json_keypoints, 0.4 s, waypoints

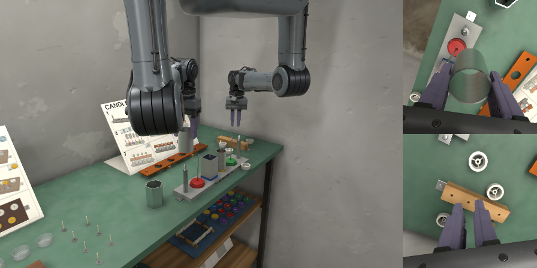R 322 -357 132, 0 0 -100, 71 71 0, 16. L 198 31 212, 0 1 -100, 90 43 1, 51. Base. Camera -460 534 521, 71 -61 -35, -66 -75 0
{"right": {"points": [321.3, -357.0, 251.9, 308.9, -369.9, 131.9, 334.6, -344.2, 131.9]}, "left": {"points": [198.0, 29.8, 331.7, 230.7, 45.8, 211.9, 166.3, 15.5, 211.4]}, "base": [0.0, 0.0, 0.000]}

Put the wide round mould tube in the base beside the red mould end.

{"right": {"points": [321.0, -356.8, 251.8, 308.6, -369.6, 131.7, 334.2, -343.9, 131.8]}, "left": {"points": [176.4, -2.1, 297.3, 206.0, 12.1, 177.3, 146.4, -15.9, 177.4]}, "base": [-0.1, 0.0, 0.000]}
